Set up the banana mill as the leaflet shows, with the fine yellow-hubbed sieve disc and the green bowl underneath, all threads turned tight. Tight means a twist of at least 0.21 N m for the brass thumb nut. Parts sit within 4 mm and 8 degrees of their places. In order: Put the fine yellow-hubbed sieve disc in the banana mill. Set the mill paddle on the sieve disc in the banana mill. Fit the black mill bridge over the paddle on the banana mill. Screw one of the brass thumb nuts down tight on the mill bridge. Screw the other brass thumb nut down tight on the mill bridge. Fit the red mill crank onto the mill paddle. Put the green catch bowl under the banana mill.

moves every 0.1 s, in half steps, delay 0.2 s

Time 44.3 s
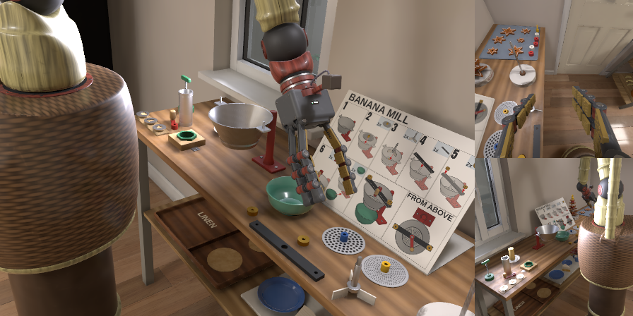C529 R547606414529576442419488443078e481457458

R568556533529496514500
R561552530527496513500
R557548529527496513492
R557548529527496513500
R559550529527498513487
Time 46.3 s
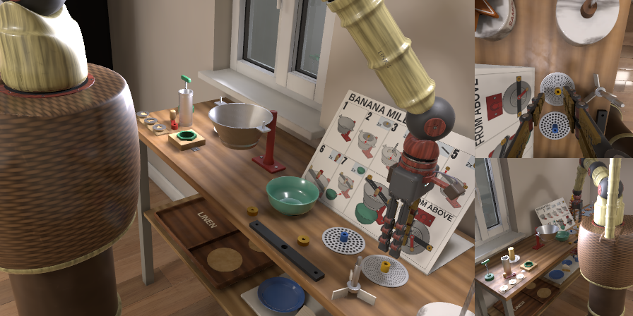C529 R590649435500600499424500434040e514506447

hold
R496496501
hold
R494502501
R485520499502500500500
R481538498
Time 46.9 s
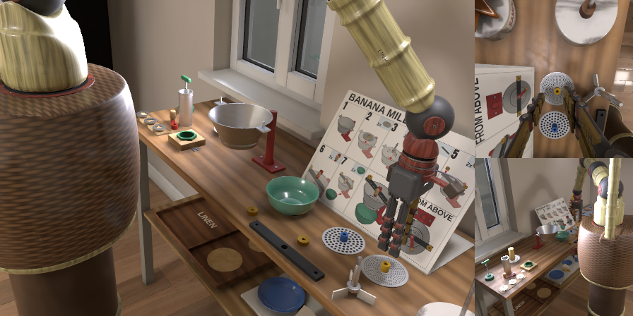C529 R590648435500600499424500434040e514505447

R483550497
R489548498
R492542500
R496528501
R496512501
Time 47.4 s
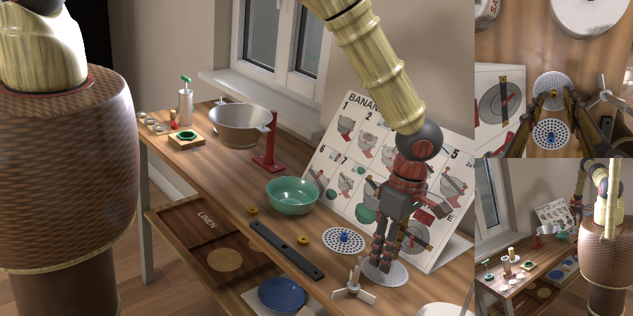C529 R587660435500600500424500434040e515512446

hold
hold
hold
R498496498500500500460
hold
R498496500
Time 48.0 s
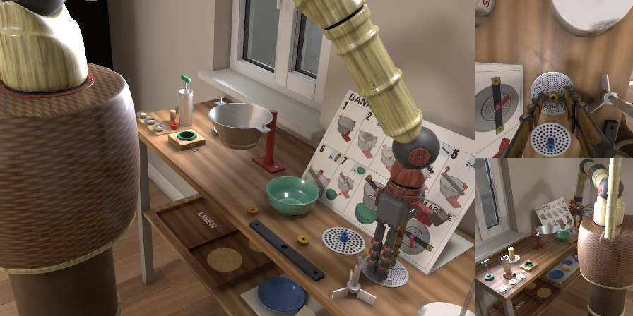C529 R586663435500600500424500434040e515516446

hold
hold
hold
hold
hold
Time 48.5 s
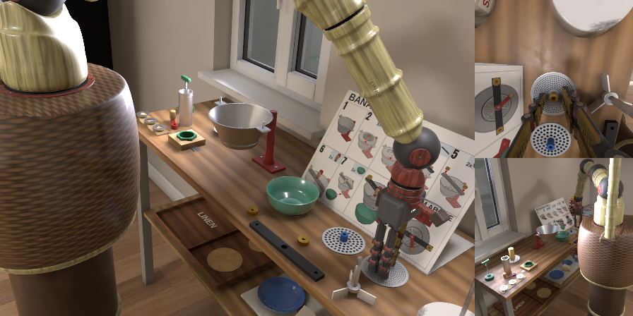C529 R587663435500600500424500434036e515516446

hold
hold
hold
hold
R496488501
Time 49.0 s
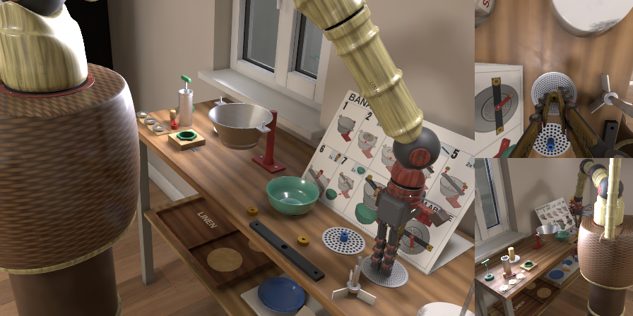C529 R587663435500600500424500434016e515516446

R496466501
R491442508500498498500
R477422525500494500500
R462416542500492500500
R454412554500490500500
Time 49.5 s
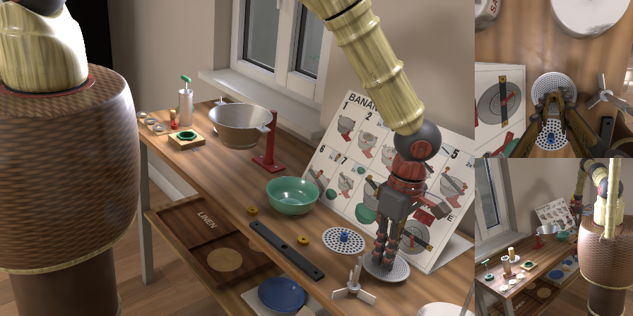C529 R586657435500600500425500434016e514510446

R449414561500488502500
R449414561500486502500
R451416559500486502500
R449416559501488504500
R449414559501488504500
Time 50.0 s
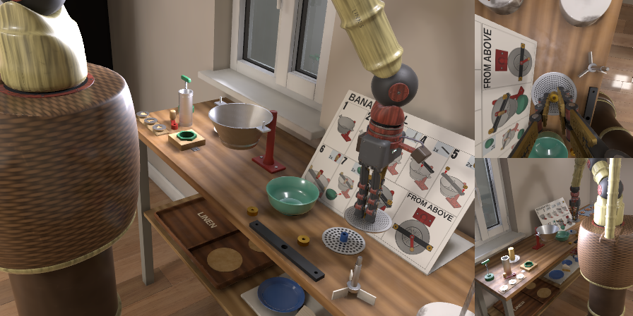C529 R575636449501600500432501427016e507484455

R449414561500488502500
R449414561502488502500
R447418562502486502500
R444424566500486502500
R439440574500488502500
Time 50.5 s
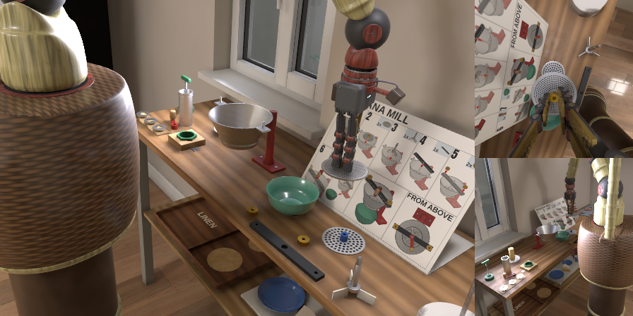C529 R562614464501600500440501420016e494463464

R435458581500488502500
R430478586500486502500
R428490588500486502500
R426498588502488502500
R428502588502488502500
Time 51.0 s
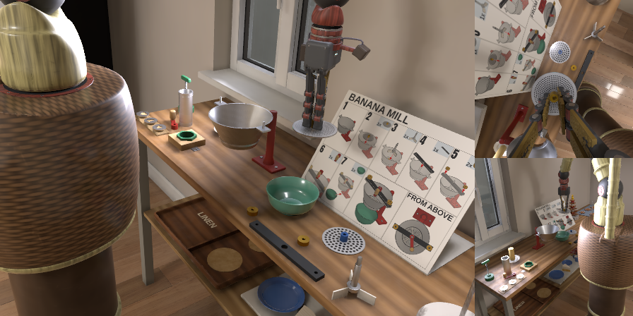C529 R548601482501600500449500414016e480449475

R426504588502488502500
R426506588502488502500
R428506588502488500500
R428508588502488500500
R426508588500488502500
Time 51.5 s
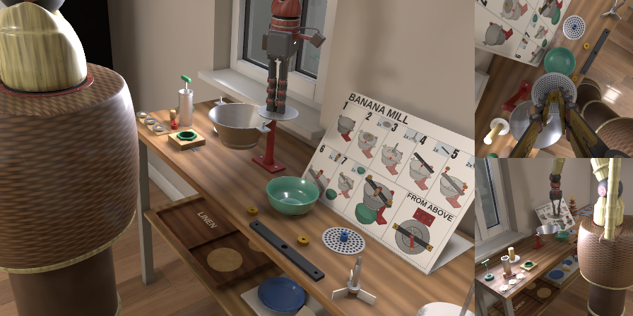C529 R527602507500600500460500408016e472445488

R429508584500488502500
R438516576502488502500
R451524559502490502500
R473532530
R493530507
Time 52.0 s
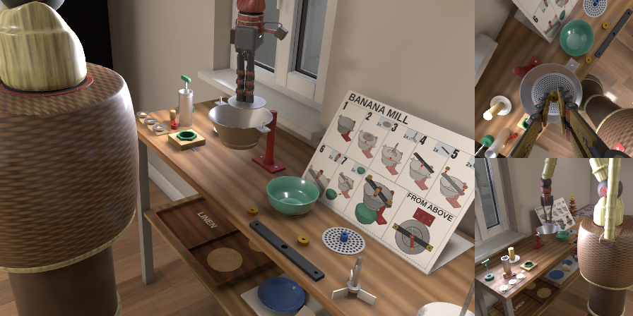C529 R509605529500600500471500404016e464444501

R502516498
hold
hold
hold
R501502494
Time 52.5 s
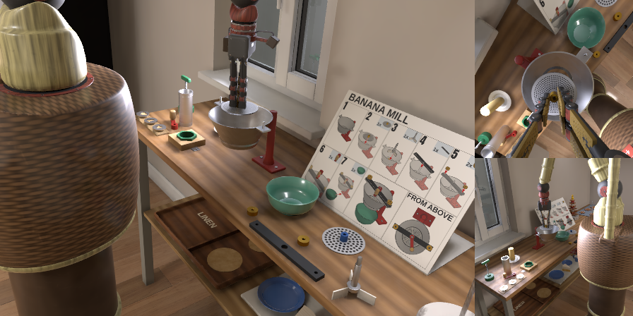C529 R506611533499600500473500404016e466448505

R504506489
R503508487
R502508489
R500510492
R499516494
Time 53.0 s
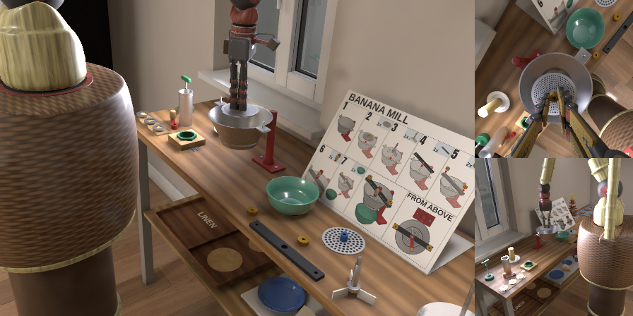C529 R507613532499600500473500404016e467449505

R500530498
R500542500
R498546498
R498542498
R498536498
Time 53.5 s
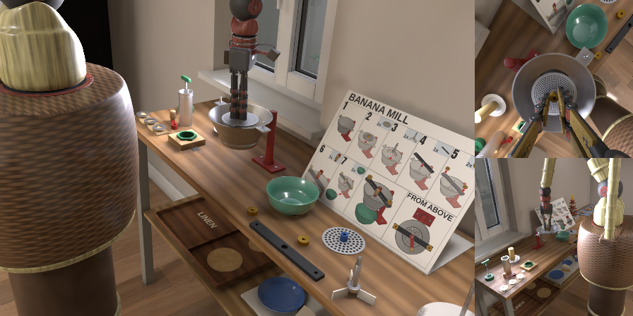C529 R507620531499600500473500404016e472454507

R498530498
R498524498
R500518498
R500512498
R500506498
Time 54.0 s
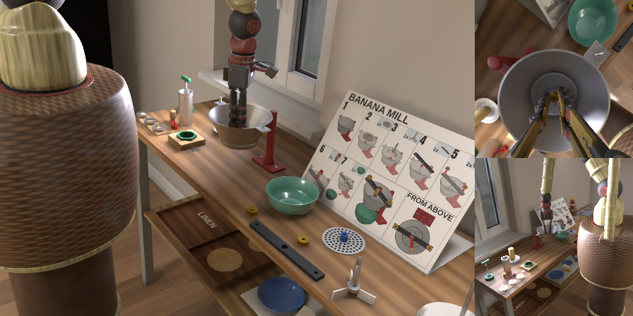C529 R507630531499600500473500404016e477462511

R498500498
R498498498
hold
hold
hold
hold
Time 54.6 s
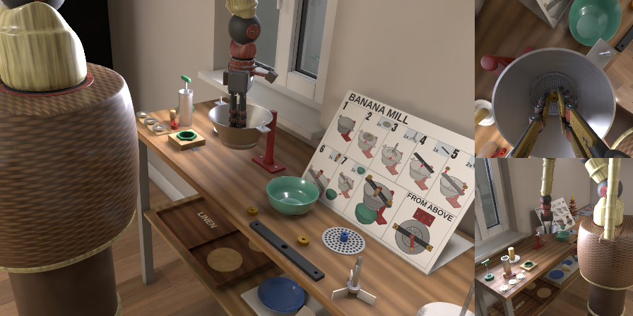C529 R507633531499600500473500404016e479464511

R500498498
hold
hold
R500498498502500500524
hold
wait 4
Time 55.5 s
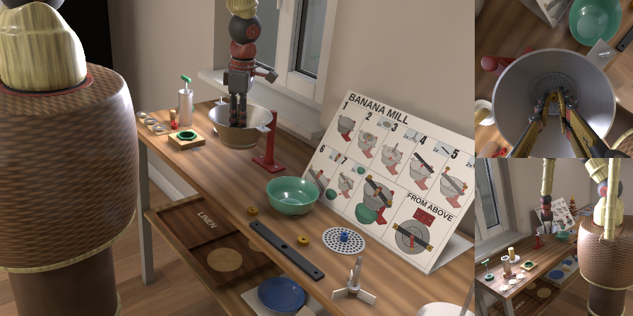C529 R507633531500600501473501404018e479464511

hold
hold
R500486498
R500464498
R498438498497502496500
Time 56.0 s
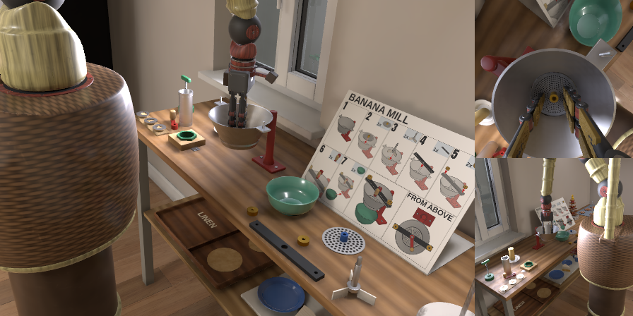C529 R507633531500600501473501404040e479464511

R498414498496504491500
R500400492494506483500
R506398478494510479500
R515418454491512477503
R529450423489510476500
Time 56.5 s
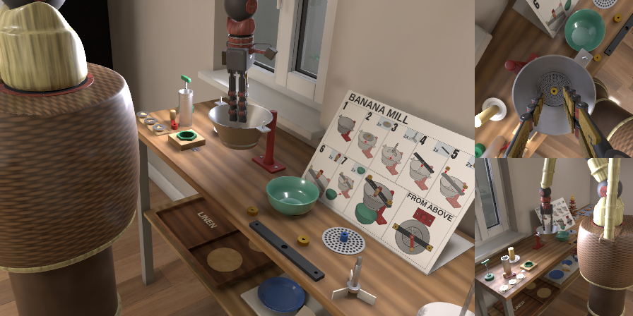C529 R507616530507600499470501405040e467450506

R541480402489510478500
R544494393490510480500
R543498391490510480504
R539502392489510478500
R537506392489510478500
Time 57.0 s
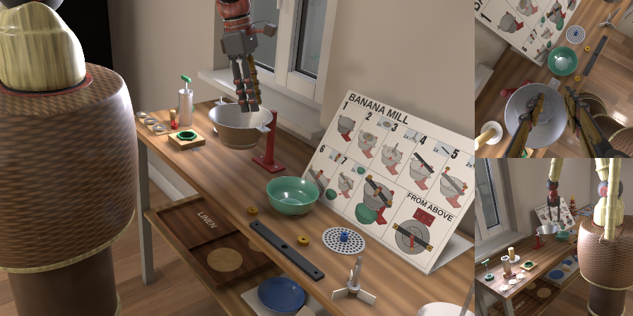C529 R515604511526596490462501408043e457443494

R536514395487510478500
R538522396487512478500
R539528398485512478500
R537536399485510478503
R533542401485510478500
